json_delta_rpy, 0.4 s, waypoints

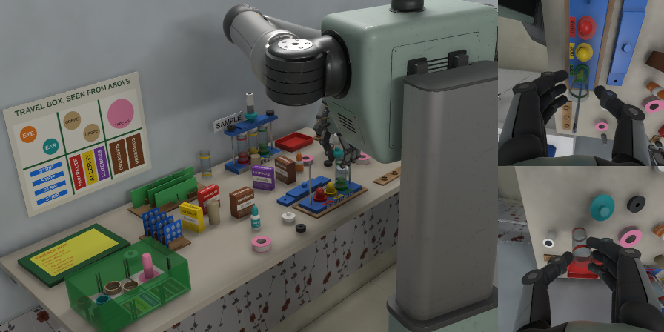R 722 -206 993, 14 16 -98, -57 82 5, 27, tips 0 -21 144, 23 17 145, 0 24 147, -23 17 145. L 441 -78 1017, -7 -3 -100, 94 33 -8, 44, tips 0 31 145, 23 -28 146, 0 -31 147, -23 -29 147. Base. Camera -948 741 1759, 84 -33 -42, -39 -92 -6

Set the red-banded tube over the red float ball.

{"right": {"position": {"x": -1.3, "y": 1.2, "z": 6.5}, "rotation": {"roll": -0.1, "pitch": -0.1, "yaw": 0.6}, "grip": 0.10, "thumb": {"thumb_x": 0.0, "thumb_y": 5.4, "thumb_z": -1.7}, "index": {"index_x": 0.0, "index_y": 0.0, "index_z": 0.2}, "middle": {"middle_x": 0.0, "middle_y": -9.0, "middle_z": -2.1}, "ring": {"ring_x": 0.0, "ring_y": 0.0, "ring_z": 0.2}}, "left": {"position": {"x": 5.1, "y": 4.3, "z": 31.5}, "rotation": {"roll": 0.4, "pitch": -0.6, "yaw": -0.1}, "thumb": {"thumb_x": 0.0, "thumb_y": 0.2, "thumb_z": -0.1}, "index": {"index_x": 0.0, "index_y": -0.9, "index_z": 0.0}, "middle": {"middle_x": 0.0, "middle_y": 0.5, "middle_z": -0.1}, "ring": {"ring_x": 0.0, "ring_y": 0.0, "ring_z": -0.1}}, "base": {"forward": -0.1, "left": -0.2, "turn_left": 0.0}}
